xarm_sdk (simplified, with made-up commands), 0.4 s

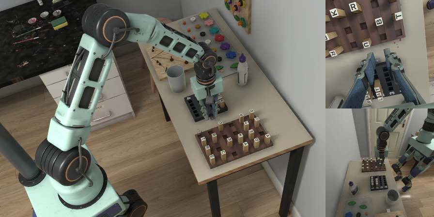R 533 58 94, 0 -1 -100, -96 27 0, 22. Base. Camera 95 -621 1126, 23 60 -76, 83 -54 -17
arm.set_servo_cartesian([532.7, 57.8, 93.6, -179.9, -0.6, -105.4])
arm.set_gripper_position(137)
base.move(0.0, 0.0, 0.0)

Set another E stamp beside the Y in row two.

arm.set_servo_cartesian([460.1, -41.8, 93.4, -180.3, -0.7, -105.4])
base.move(-0.1, 0.0, 0.0)
